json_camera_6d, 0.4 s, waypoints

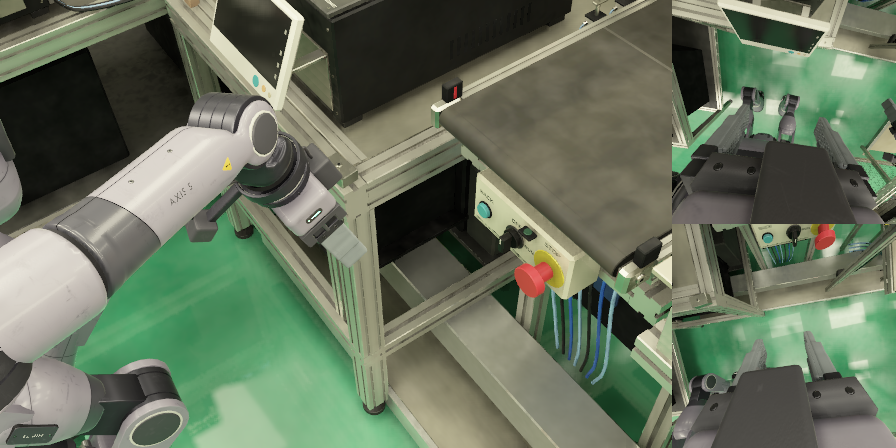R -2 10 847, 41 43 80, 54 60 -59, 55. L -205 -329 913, 9 65 75, 53 61 -59, 94. Camera 1506, -9 -65 -75
{"right": {"position": [-0.002, 0.010, 0.847], "rotation": [0.735, -0.678, -0.013, 0.540, 0.596, -0.594], "gripper": 0.055}, "left": {"position": [-0.205, -0.329, 0.913], "rotation": [0.844, -0.451, 0.290, 0.529, 0.609, -0.591], "gripper": 0.094}}

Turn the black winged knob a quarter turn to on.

{"right": {"position": [0.080, 0.014, 0.882], "rotation": [0.551, -0.791, -0.266, 0.565, 0.588, -0.579], "gripper": 0.040}, "left": {"position": [-0.205, -0.329, 0.913], "rotation": [0.844, -0.451, 0.291, 0.529, 0.608, -0.591], "gripper": 0.094}}
